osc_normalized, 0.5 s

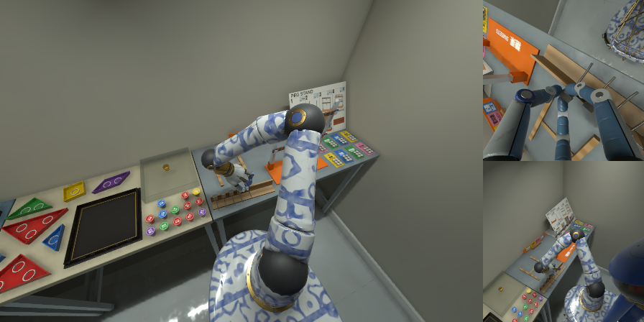R 425 -76 82, -3 -55 -83, 6 83 -55, 10, tips 0 -11 145, 12 5 146, -13 6 145. Base. Head -22 48. Camera 13 121 739, 62 -25 -74, -38 -93 0

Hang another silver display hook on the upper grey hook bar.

[-0.003, 0.000, 0.061, 0.000, 0.000, 0.000, 1.00, 0.000, 0.000, 0.000, 0.000, 0.000, 0.000, 0.000, 0.000, 0.000, 0.000, 0.000, 0.000, 0.000, 0.000]
